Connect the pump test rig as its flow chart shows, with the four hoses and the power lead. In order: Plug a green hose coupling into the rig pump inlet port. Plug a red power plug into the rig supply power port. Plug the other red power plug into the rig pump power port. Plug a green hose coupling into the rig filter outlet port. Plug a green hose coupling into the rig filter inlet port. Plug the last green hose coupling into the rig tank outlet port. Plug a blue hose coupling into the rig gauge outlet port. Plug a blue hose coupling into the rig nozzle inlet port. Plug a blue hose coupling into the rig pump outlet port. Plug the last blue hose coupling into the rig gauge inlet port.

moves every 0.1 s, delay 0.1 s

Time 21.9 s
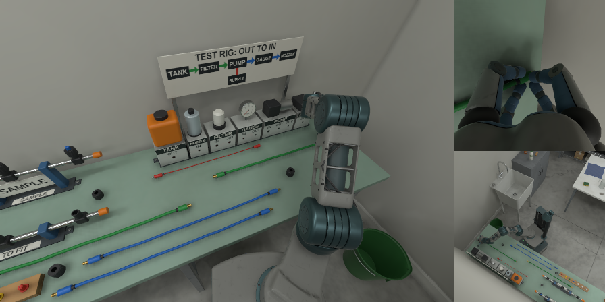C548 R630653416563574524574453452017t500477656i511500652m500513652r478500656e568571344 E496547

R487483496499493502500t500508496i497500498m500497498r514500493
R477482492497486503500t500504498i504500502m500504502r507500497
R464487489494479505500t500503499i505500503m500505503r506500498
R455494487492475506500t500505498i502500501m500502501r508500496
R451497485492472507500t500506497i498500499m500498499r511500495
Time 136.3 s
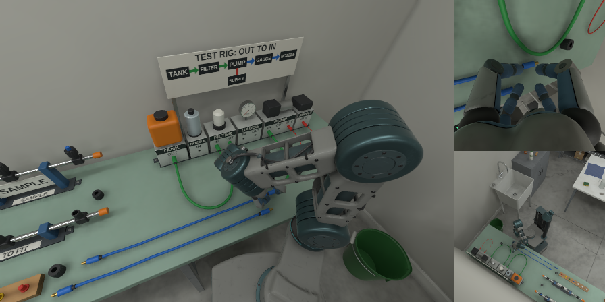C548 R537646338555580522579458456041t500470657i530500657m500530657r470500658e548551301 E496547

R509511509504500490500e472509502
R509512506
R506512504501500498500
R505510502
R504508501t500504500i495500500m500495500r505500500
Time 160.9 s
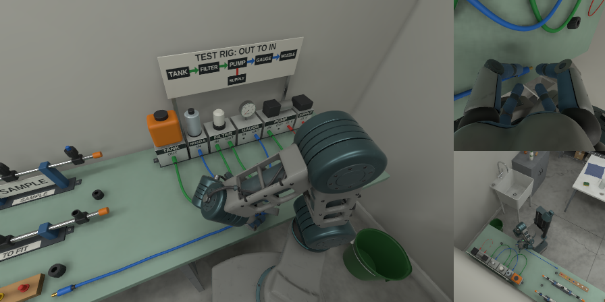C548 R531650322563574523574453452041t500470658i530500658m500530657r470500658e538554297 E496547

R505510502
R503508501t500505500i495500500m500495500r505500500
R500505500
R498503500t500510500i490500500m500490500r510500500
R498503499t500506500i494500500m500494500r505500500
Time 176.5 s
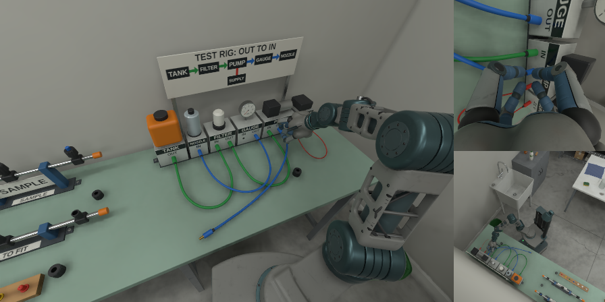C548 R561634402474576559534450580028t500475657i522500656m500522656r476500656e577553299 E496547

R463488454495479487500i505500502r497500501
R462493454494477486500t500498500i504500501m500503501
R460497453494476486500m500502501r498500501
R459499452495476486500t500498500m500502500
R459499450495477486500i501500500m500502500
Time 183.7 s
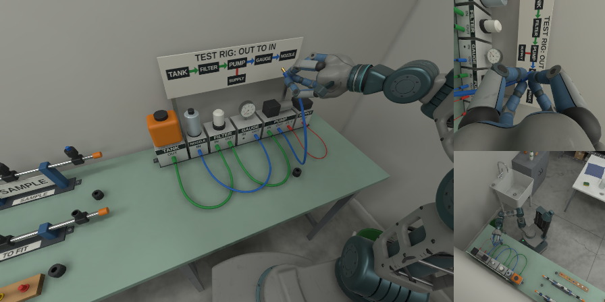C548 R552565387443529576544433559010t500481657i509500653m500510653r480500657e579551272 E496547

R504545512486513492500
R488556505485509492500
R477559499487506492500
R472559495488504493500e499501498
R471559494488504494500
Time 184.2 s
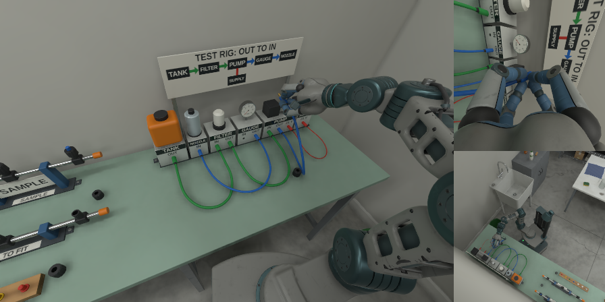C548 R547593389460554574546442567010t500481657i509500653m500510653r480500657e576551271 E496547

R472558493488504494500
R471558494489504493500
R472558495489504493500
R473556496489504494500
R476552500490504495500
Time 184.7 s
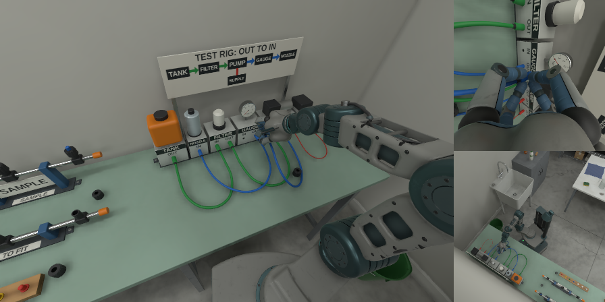C548 R532625387472572564545451575010t500481657i509500653m500510653r480500657e573551282 E496547

R478546505492503496500
R484536511495502497500
R489525515
R493515514t500513494r522500488
R496508509
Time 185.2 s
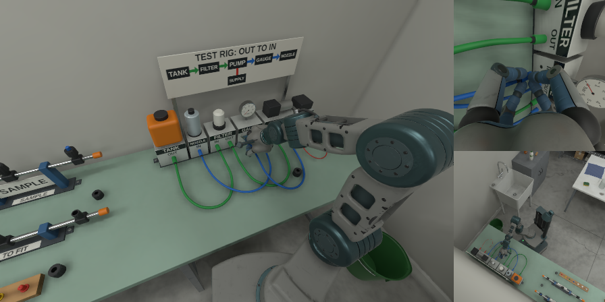C548 R525642392477578559546455577010t500481657i509500653m500510653r481500657e564551299 E496547

R498503504t500511496i493500496m500493496r519500490
Rt500507497i499500499m500499499r513500494
Rt500506498i501500500m500501500r510500495
hold
hold
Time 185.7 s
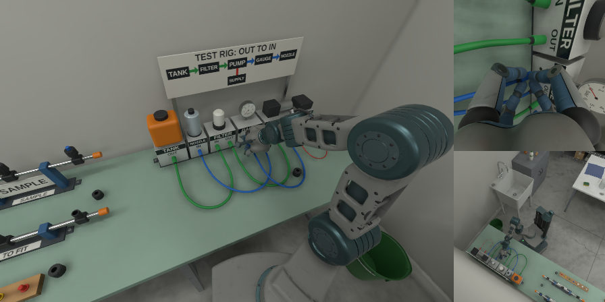C548 R524643393477577559546455577013t500480658i512500654m500512653r480500657e563552301 E496547

R500501503501500501500
R499503506502499501500
R498504509502499501500
R497504511502499501500
R497503510502500501500
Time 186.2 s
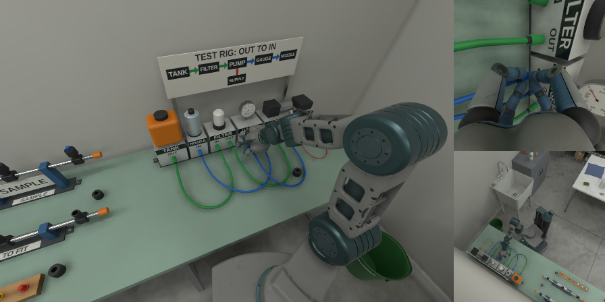C548 R523645397475575561546454576013t500480658i512500654m500512653r480500657e562552304 E496547

R497502507
R498500505
R499500504
hold
hold
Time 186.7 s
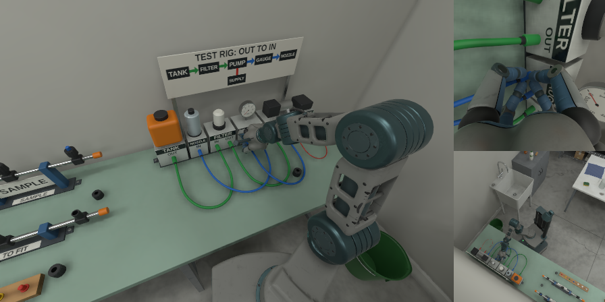C548 R522645399475575561546453576013t500480658i512500654m500512653r480500657e561553307 E496547

hold
Rt500512495i491500496m500492496r518500491
Rt500518490i482500489m500482489r527500484
R499500502t500520489i480500487m500480487r530500481
R498500504
R497500506t500520489r529500482
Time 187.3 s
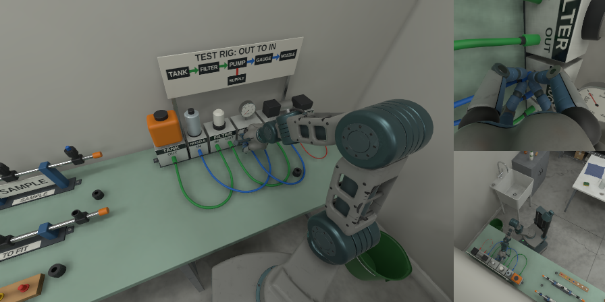C548 R522645400475575561546453576009t500481657i509500653m500509652r481500657e561553307 E496547

R496500508t500522487i479500485m500479485r532500479
R495500510t500526484i474500480m500474480r538500473
R495501510t500529480i469500474m500469474r542500467
R495499511t500532477i466500468m500465468r546500460
R494500513t500533475i462500462m500462462r548500455
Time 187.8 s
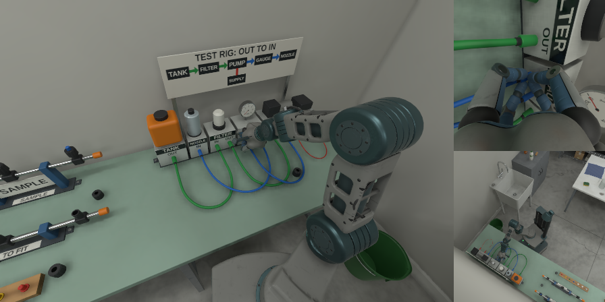C547 R521645403475576561546454576006t500484655i508500652m500509652r484500655e559553310 E496547

R494501514t500536472i460500457m500459457r549500450
R493501515
hold
hold
R493500515
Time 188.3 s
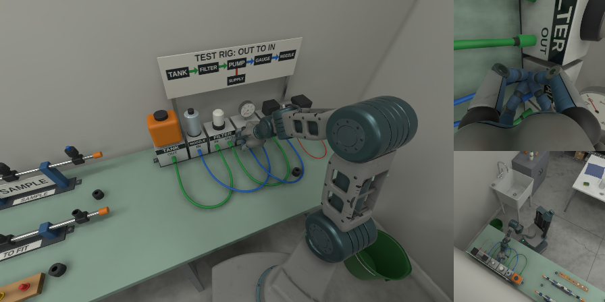C547 R521646403476577559546455577005t500484655i507500652m500508652r484500655e559554312 E496547

R492500516
hold
R492500517
hold
hold
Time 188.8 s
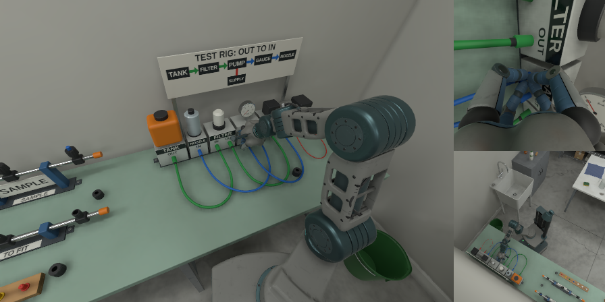C547 R520645404476577559546455577005t500484655i507500652m500508652r484500655e558554312 E496547

R496501510t500532477i464500465m500463465r546500459
R498501506t500528482i469500473m500468473r541500467
R499500503t500523486i475500480m500474480r535500475
R500500501t500518490i481500487m500481487r528500482
R500500501t500513493i488500492m500488492r521500488
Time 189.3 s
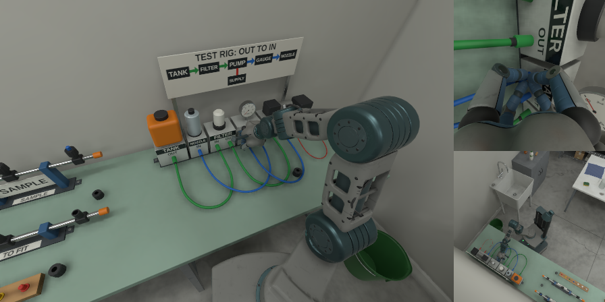C548 R521645403475575561546454576006t500484655i508500652m500509652r484500656e559553310 E496547

Rt500507497i496500498m500496498r512500494
R500501501t500504499i502500500m500501500r507500497
R501501500t500503499i502500501m500501501r505500498
R502501498t500502500i503500502m500503502r503500499
R502501496t500497501i508500503m500508503r497500501
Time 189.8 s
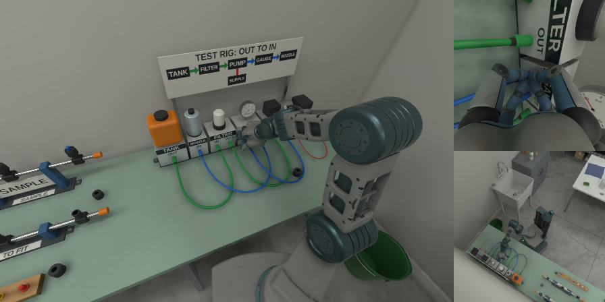C548 R521645403475575562546453575010t500483656i512500654m500512654r483500656e560553309 E496547

R503498493t500494501i511500503m500511503r494500501
R504494489t500493502i510500503m500511503r492500502
R506486485t500494501i506500501r493500501
R507478480t500494500i507500500m500507500r493500500
R507472472497500498500i505500500m500505500
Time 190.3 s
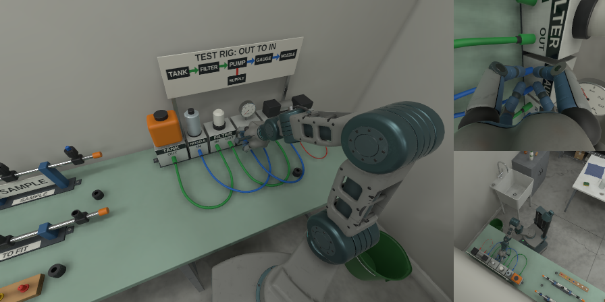C548 R524637395475575561546453576033t500473657i525500657m500526657r474500657e564551300 E496547

R507469465493501495500t500496500i506500500m500505500r495500500
R507467456489502492500t500493500i508500500m500508500r492500500
R507466450486503491500m500506500r494500500
R507465447485503490500t500489500i512500500m500511500r489500500
R507466448485503490500t500495500i506500500m500506500r495500500
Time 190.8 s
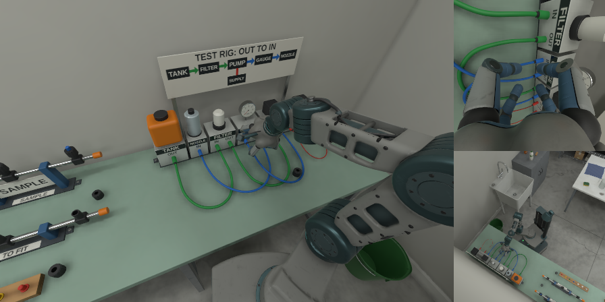C548 R528620369489589545543463582055t500462658i537500657m500537657r463500657e574552282 E496547

R505473457487503492500t500491500i510500500m500510500r491500500
R503481469490502494500
R501490484494501496500i505500500r495500500
R500496494
R500500499
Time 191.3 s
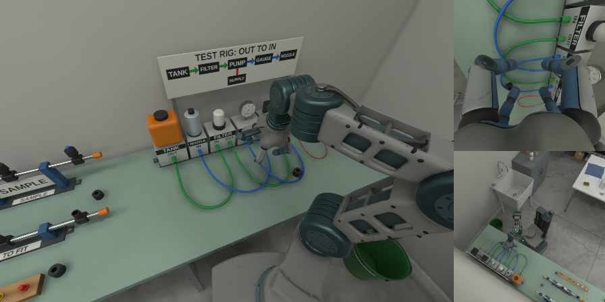C548 R530613358496594535543470585070t500456658i544500657m500544657r456500657e578554283 E496547

hold
hold
hold
hold
hold
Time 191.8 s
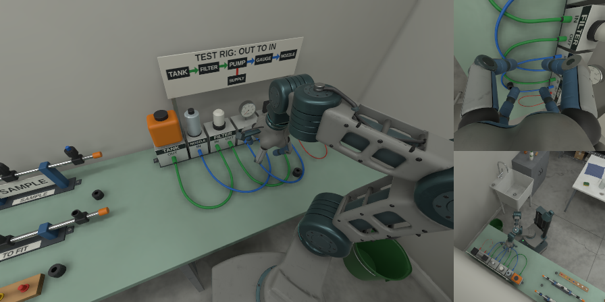C548 R530613358497594535543470585070t500456658i544500657m500545657r456500657e578554283 E496547

hold
hold
hold
hold
hold
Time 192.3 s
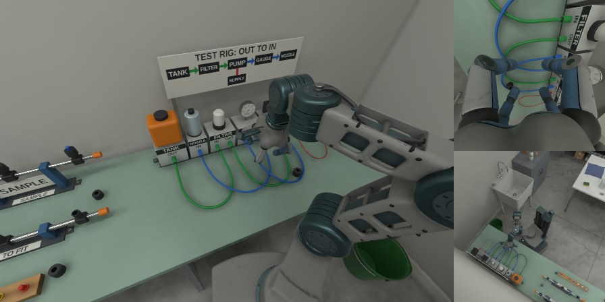C548 R530613358497594535543470585070t500456658i544500657m500545657r456500657e578554283 E496547

done
